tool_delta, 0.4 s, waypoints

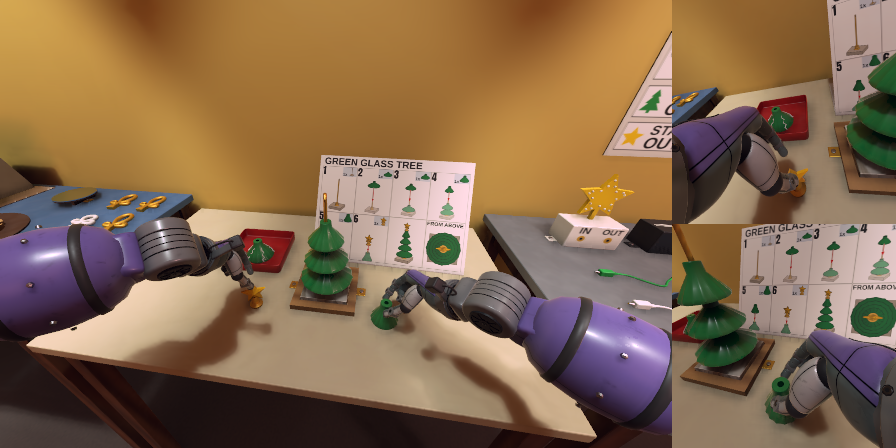R 111 427 366, -61 79 9, 14 0 99, 14, tips 15 28 124, 16 70 125, 6 43 75, -10 40 66. L -191 385 407, 29 95 13, 28 5 -96, 16, tips 15 -25 125, 16 -68 126, 6 -44 74, -10 -40 66. Base. Head 8 32. Camera 475, 0 52 85, 100 0 0

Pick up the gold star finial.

R500500500500500500496t501504499i500498499m500500499r500500500 L500500500500500500499t500500500i500500500m500500500r500500500 B500500500 E500500
